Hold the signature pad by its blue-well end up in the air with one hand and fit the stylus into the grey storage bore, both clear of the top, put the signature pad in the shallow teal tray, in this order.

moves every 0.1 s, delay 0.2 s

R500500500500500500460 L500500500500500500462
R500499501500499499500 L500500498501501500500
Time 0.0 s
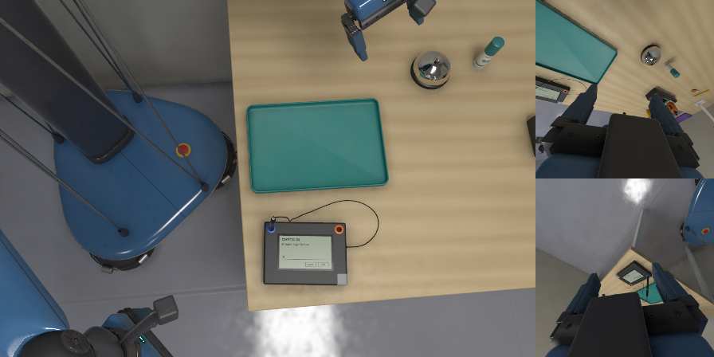C576 R471686237538592503430527566094e391644289 L552677357535593489583474549094e457647380

R501499502499498497500 L499499495502503500500
R502499503499496494500 L499498489503508499500
R504499506499493491500 L499498482505512498500
R504498507499491489500 L499498477507515498500
R504498507498491488500 L499498475508516498500
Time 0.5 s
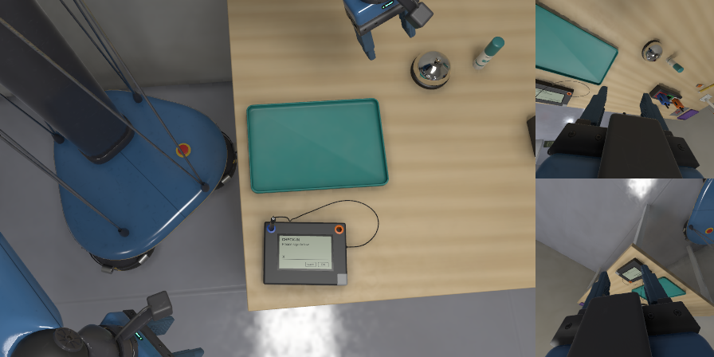C576 R472685238544590504429532562054e389644290 L552676353535593490587472540056e458646380

R505498507498491488500 L499498475508516499500
R505497508498491488500 L499498475508517499500
R504498508499491488500 L499497475508517498500
R504498508499490488500 L499497475508516498500
R504498508498490488500 L499498475508517498500
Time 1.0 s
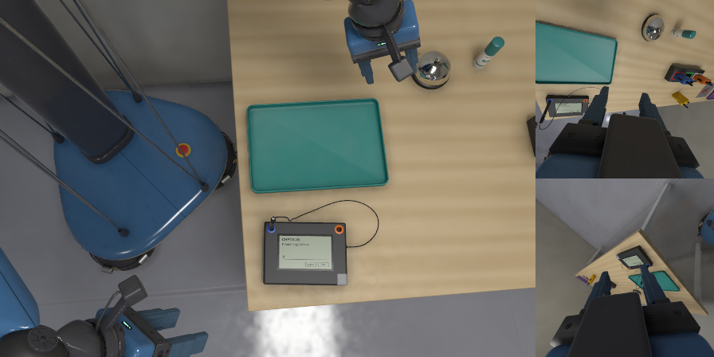C576 R474684242562578511428551548054e384646294 L552675339536593493593465506056e462646376

R503498508498491488500 L499497475508517498500
R503497508499491488500 L498498475508516499500
R504497508499491488500 L499497474508516499500
R504497508498491488500 L499498474508517498500
R503497508498491488500 L499497474507517498500
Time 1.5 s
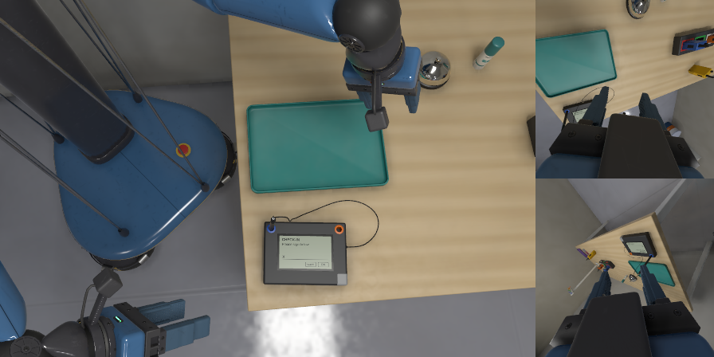C576 R476683246574564521434566535054e381646295 L551674327537593496590464474056e466644371

R503497509499491488500 L499497475507516498500
R503497509499491488500 L499497475508516498500
R503497508498491488500 L499498475508517498500
R503497508498490488500 L499498475508517499500
R502497509499490488500 L500497475508516499500
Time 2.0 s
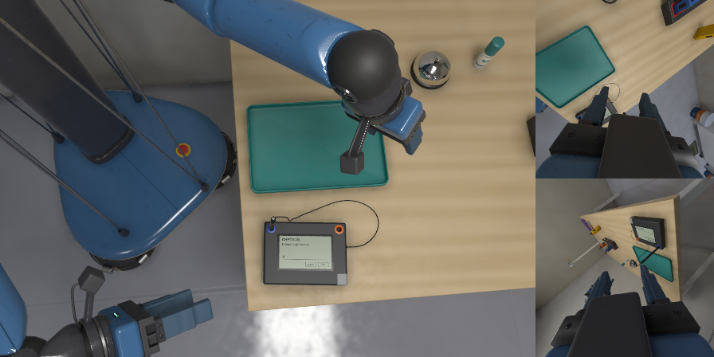C576 R478681251583544534448583521054e381646295 L551673311540592499573468439056e470642363

R502497509499491488500 L500497474508516498500
R502497508498491488500 L499497474508517498500
R502497508498491488500 L498497475508517498500
R501497509499491488500 L499498475507517498500
R501497509499490488500 L500497474507517498500
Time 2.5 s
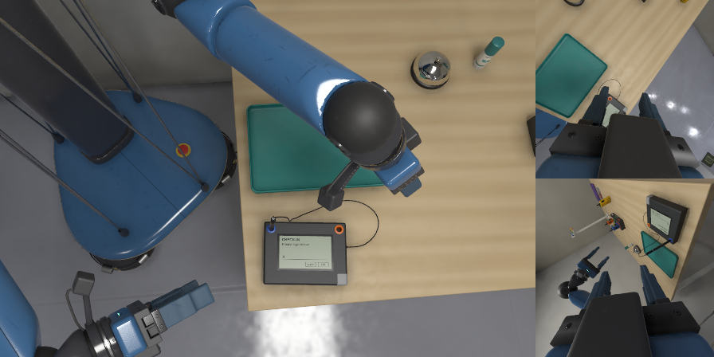C576 R480680255584528547464593511054e384645290 L551672298542591500551477417056e474639355

R501497509498490488500 L499497474508516499500
R501497509498491488500 L499498475508516499500
R501498509498491489500 L499498475508516498500
R501498508498491489500 L499497476507516498500
R501498506499493491500 L499497480506513499500
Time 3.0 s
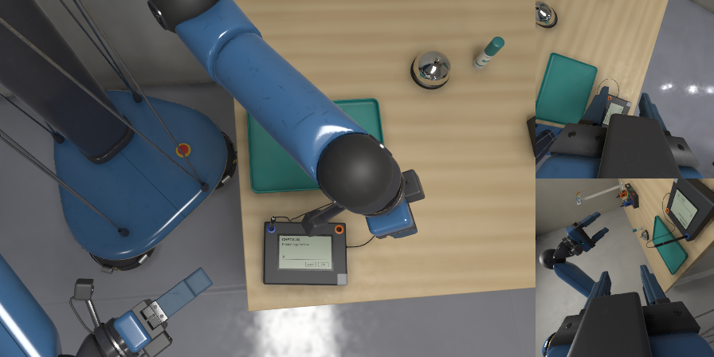C576 R480679261578508562488599502054e389643284 L550671282545589500517492402056e476634345

R500498505499495494500 L499498487504509499500
R500499503499497497500 L499499493502505499500
hold
R500499501 L500499500
hold
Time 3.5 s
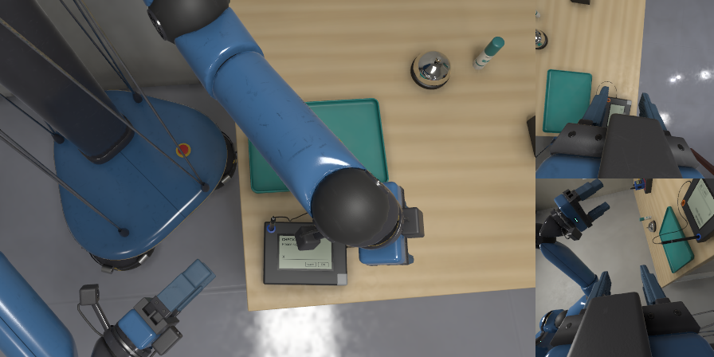C576 R481678263572500570500600500054e395640278 L550670274547588500499500400056e478631339

hold
R500501500 L500502500
R500505500e501505499 L500505500e500505501
R500510500e501511499 L500510501e500511501
R499515500e500516500 L500514501e500516500
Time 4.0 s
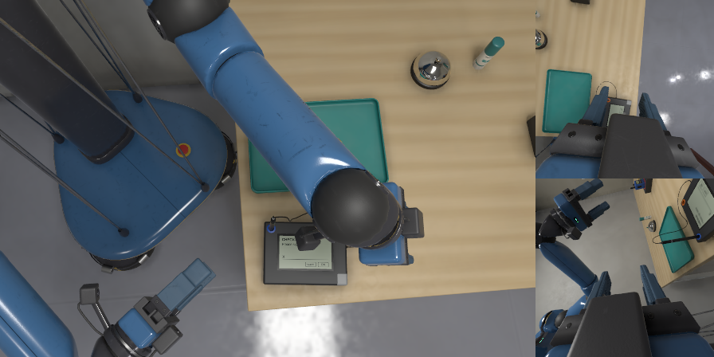C576 R481678264572500570500600500054e395640278 L550670274547588500499500400056e478631339

R500518500e501518499 L500518500e500519500
R500522500e502518497 L500523500e500520500
R500523500e503517496 L500524500e500520501
R500521500e502518498 L500520500e500519500
R500519500500500500500e500519499 L500518500e500519500
